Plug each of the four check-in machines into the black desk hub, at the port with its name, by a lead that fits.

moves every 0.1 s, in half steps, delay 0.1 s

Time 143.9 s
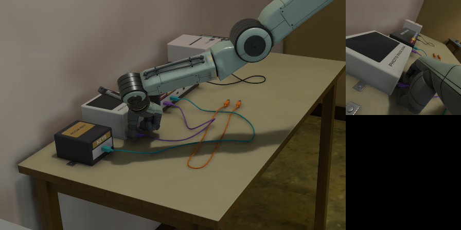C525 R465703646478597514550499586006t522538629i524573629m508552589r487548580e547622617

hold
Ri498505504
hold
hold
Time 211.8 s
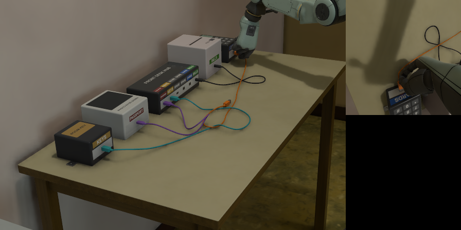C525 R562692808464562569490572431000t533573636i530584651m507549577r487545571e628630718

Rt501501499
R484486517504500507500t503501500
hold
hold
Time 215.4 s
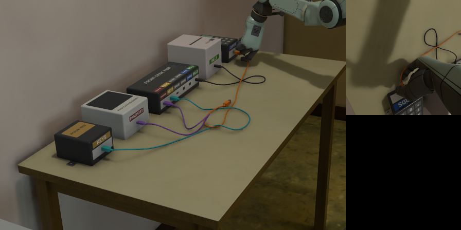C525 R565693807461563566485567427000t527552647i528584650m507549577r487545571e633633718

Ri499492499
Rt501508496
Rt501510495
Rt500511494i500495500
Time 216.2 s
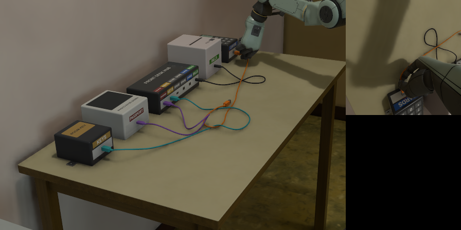C525 R566693808461563567485567427000t528561643i527580652m507549577r487545571e633633718

Rt501510495i500486496
Rt500509496
R498500501
R495496504
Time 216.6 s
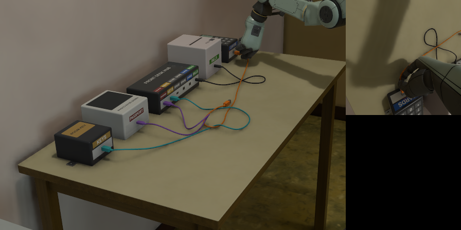C525 R565693808461563566485567427000t529561643i528578651m507549577r487545571e633633718

R492494507
R490496507
R488496508
R488496508
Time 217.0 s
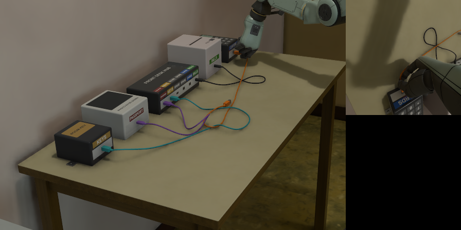C525 R565692808461564566485567427000t529562643i529579651m507549577r487545571e632631719

R486496510
R483496513t498499500
R483496513t497498500
R482496511t496498500
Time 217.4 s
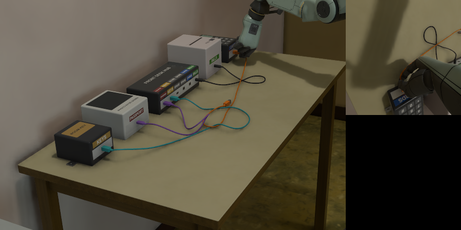C525 R564692810461564566485566427000t529561643i529579651m507549577r487545571e631630721

R481494512t494499501
Rt494500501
R482494511t495503500
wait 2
R486496508
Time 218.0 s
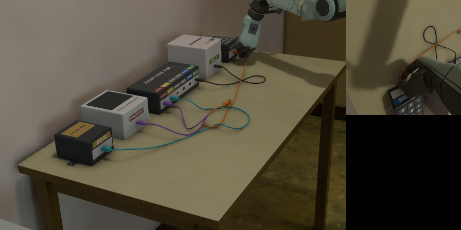C525 R563692810461565566486566426000t530562642i529579651m507549577r487545571e630628722

R491496505
R495496504
R496496501
hold
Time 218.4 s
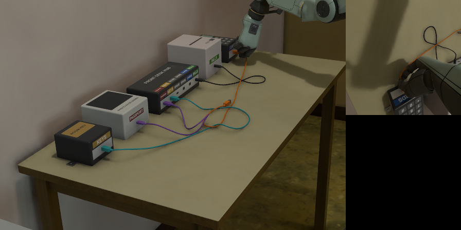C525 R564692810461564566486567427000t529561643i529579651m507549577r487545571e631630720

R494498502t499501500
Rt498501499
Rt497502499
Rt494500499i500509500
Rt495499500i500510500
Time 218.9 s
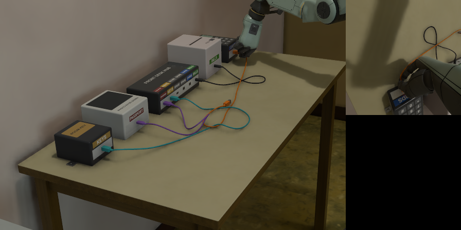C525 R564692809461564566485567427000t529560643i529578651m507549577r487545571e631630720

Rt496497502
Rt498498502i500512500
Rt500499501i501507500
Rt500498502i501503501
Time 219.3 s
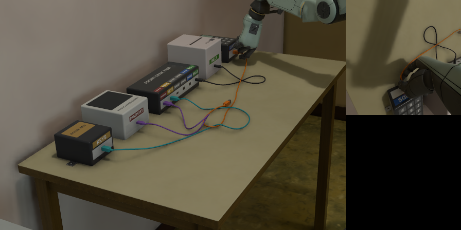C525 R564692810461564566485567427000t528561643i529589651m507549577r487545571e631630720

Rt499496502
Rt499495502
Rt499492503
Rt499491503
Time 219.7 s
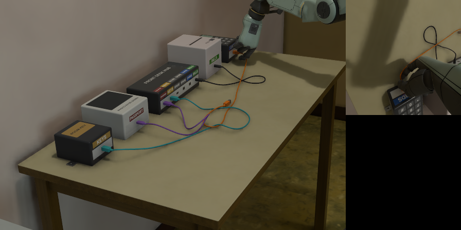C525 R563692810461564566485567427000t529561644i529592652m507549577r487545571e631630720

Rt499492503
hold
Rt500499501
R500500500t498505498i499500499
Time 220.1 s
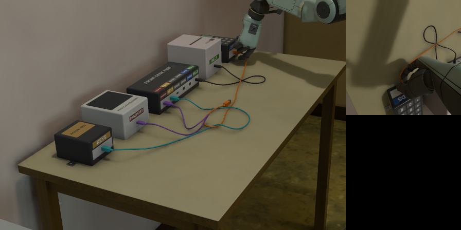C525 R563692810461563567485567427000t529553646i529592652m507549577r487545571e631630720

Rt499506498i499501499
R503494497t499506498
R506490492t499509496i499501499
R508486485t499509496
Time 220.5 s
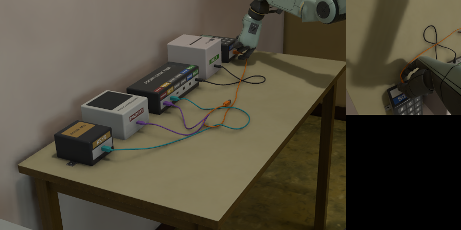C525 R563691810461563566485567427000t528557645i529593651m507549577r487545571e631630720

R510478478501502502500t500502499
R505466467501508502500t500497501i499501500
R496460457501514504500
R484472446502524508500
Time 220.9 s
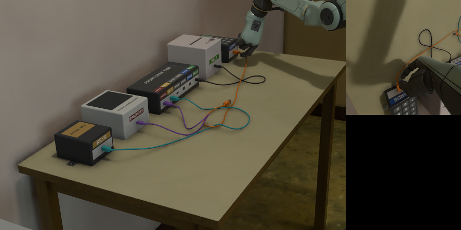C525 R565685804462563568481567428000t527562643i527593650m507549577r487545571e634637713

R476486438501534512500
R469494436502536514500
R468498434500534515500
R470498434500532515500
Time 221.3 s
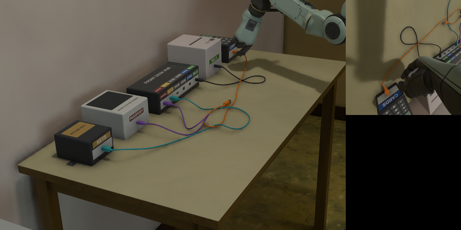C525 R560681790475559577458565436000t527560643i527594650m507549577r487545571e635646700

R472498433500532515500
R473498429499534517500
R474498426499534517500
R478496423499532517500
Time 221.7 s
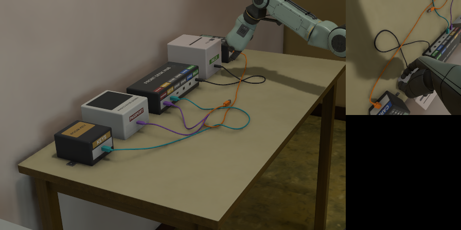C525 R555681777487558581439559448000t527560643i527594650m507549577r487545571e636650690

R479496421499532517500
R482500422499532517500
R482502422497532520500
R486506423497530520500
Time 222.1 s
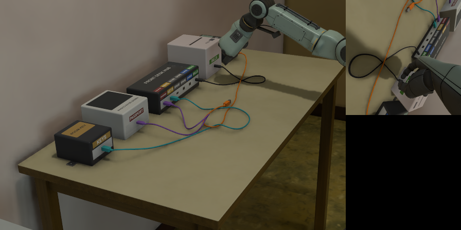C525 R550680760500557582420549465000t527560643i527594650m507549577r487545571e639655679

R488510424500530521500
R490512422500528523500
R490514422498526523500
R490516422498526523500
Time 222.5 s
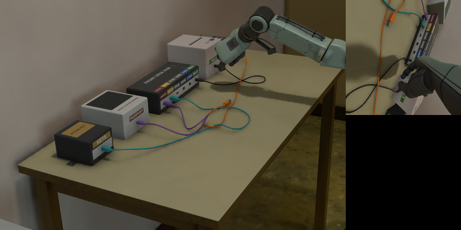C525 R548682743509559580408535485000t527560643i527594650m507549577r487545571e644658669

R492516421498526523500
R491514419497524524500
R491510419497524524500
R493508419498526523500
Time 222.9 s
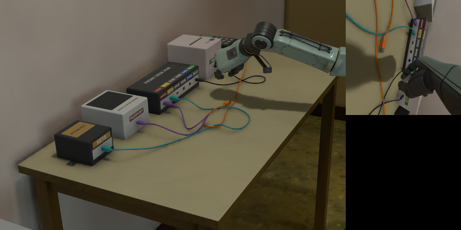C525 R545686722514562577401515506000t527560643i527594650m507549577r487545571e649660661

R492506421499526525500
R492504423500524527500
R495506426499522525500
R496514435499520525500
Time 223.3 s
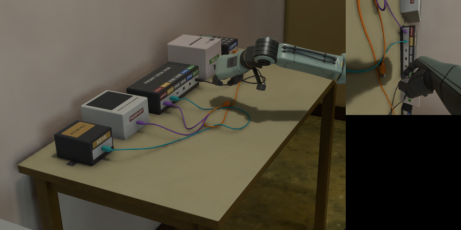C525 R544687707516565574403498523000t527560643i527594650m507549577r487545571e650660658

R495520447500516523500
R497526468502510514500
R498526486500506506500
R501514496
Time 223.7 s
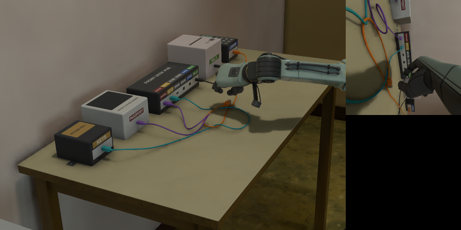C525 R543691695514567573408482534000t527560643i527594650m507549577r487545571e650660655

hold
R500500500
hold
R498504501
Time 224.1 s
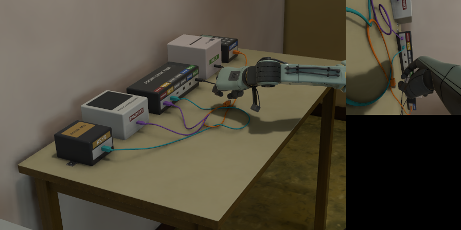C525 R543693694514567573408482535000t527560643i527594650m507549577r487545571e649660655

R499512502
R499520502499500498500
R501524502
R499520502
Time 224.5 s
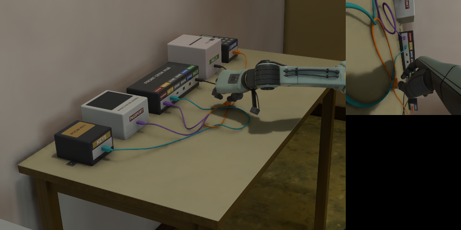C525 R542696695515567572408483535000t527560643i527594650m507549577r487545571e649660655

R493512506
R486504510
R486504508t501499501
R489508505
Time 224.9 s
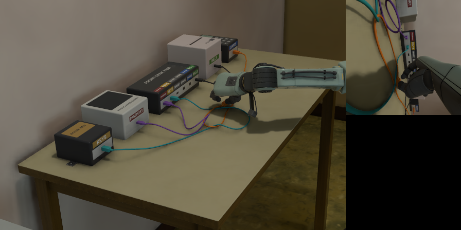C525 R540698696515567572408483535000t527560643i527594650m507549577r487545571e647659655

R492508502t502498501
R496508501t504498501
R498508501t505499501
Rt504500500
Rt503501500
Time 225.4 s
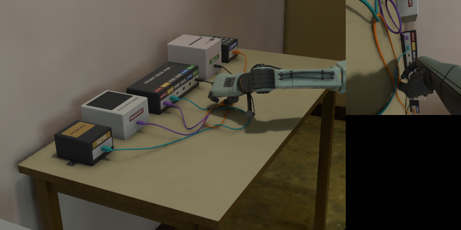C525 R539699697515567573408482535000t525559644i527594650m507549577r487545571e646659655

Rt503502499
Rt502503498
R504508501t502504498
R506504498t501501500
R504504499t501498501
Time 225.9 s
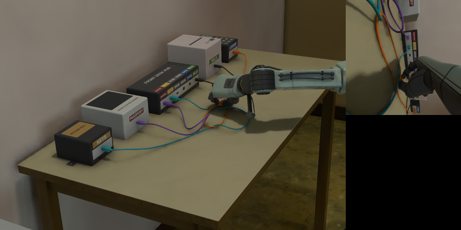C525 R540700697515567572408483535000t527563642i527594650m507549577r487545571e646659655

R500504500t502494503
Rt502490504
Rt500488505
Rt499486505
